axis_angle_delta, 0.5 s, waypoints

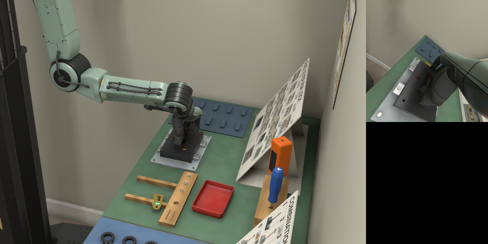R 473 60 37, 1 3 -100, 16 99 3, 23, tips 22 27 129, 23 84 130, 8 54 76, -13 51 67. Base. Camera 631 -1249 899, -10 85 -52, 99 14 4

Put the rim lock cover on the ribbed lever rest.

position: 0.0 0.4 2.2; rotation: -0.95 0.20 -0.24 0.3; gripper: 0.8; thumb: 0.1 1.1 -0.4; index: 0.1 -1.0 -0.4; middle: 0.0 0.0 0.0; ring: 0.0 0.0 0.0
base: 0.0 0.0 -0.1
